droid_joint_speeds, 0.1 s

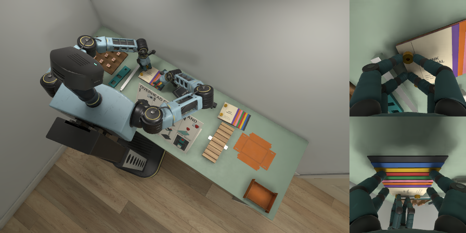R joints 73 43 -113 95 -84 25 54, 454 -74 790, 12 56 -82, -98 21 0, 76, tips 18 -46 131, 19 46 131, -19 46 131, -19 -46 131. L joints 76 10 -107 62 -92 71 -69, 502 57 795, -7 5 -100, -55 -83 0, 15, tips 19 16 130, 19 -15 130, -19 -6 127, -19 6 127. Torso joints 727. Base. Camera -109 -419 2009, 27 12 -95, 35 -94 -2

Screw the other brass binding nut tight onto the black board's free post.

[0.00, 0.00, 0.00, 0.00, 0.00, 0.00, 0.00, 0.45, 0.000, 0.000, 0.000, 0.000, 0.000, 0.000, 0.000, 0.000, 0.000, 0.000, 0.000, 0.000, 0.05, -0.01, -0.08, 0.03, -0.12, -0.06, -2.02, 1.00, 0.000, 0.000, 0.000, 0.000, 0.000, 0.000, 0.000, 0.000, 0.000, 0.000, 0.000, 0.000, 0.000, 0.000, 0.000, 0.00]
